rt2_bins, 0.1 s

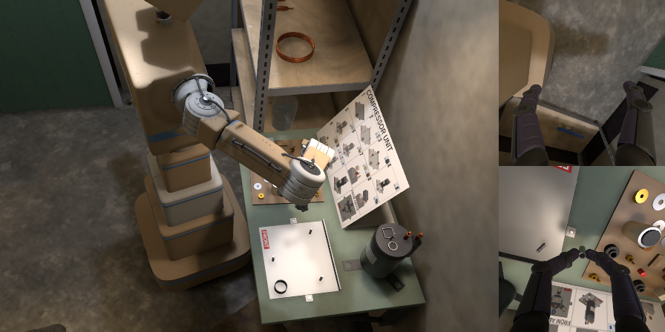R 298 -388 878, 0 0 -100, 0 100 0, 7, tips 0 -11 146, 0 12 146. L -72 402 619, -13 10 -99, -33 93 14, 126, tips 0 75 146, 0 -74 147. Base. Camera -159 -961 2181, 23 49 -84, 93 -37 4

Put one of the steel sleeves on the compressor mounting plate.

0 129 113 127 128 128 128 255 128 128 128 128 128 128 128 128 128 128 128 128 0 128 128 128 128 128 128 128 128 128
